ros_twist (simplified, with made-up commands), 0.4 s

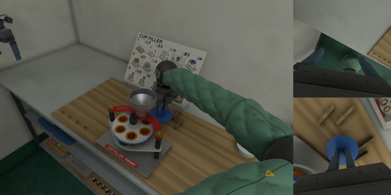R 790 -328 71, 0 1 -100, 72 -69 0, 19. L 714 404 237, 0 0 -100, 0 -100 0, 110. Base. Camera 167 -450 647, 75 24 -62, 33 -94 4

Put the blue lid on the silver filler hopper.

right_twist: {linear: {x: -0.025, y: 0.010, z: 0.258}, angular: {x: 0.00, y: 0.00, z: 0.00}}
right_gripper: {position: 0.013}
left_twist: {linear: {x: 0.000, y: 0.000, z: 0.000}, angular: {x: 0.00, y: 0.00, z: 0.00}}
left_gripper: {position: 0.110}
cmd_vel: {linear: {x: 0.000, y: 0.000}, angular: {z: 0.000}}
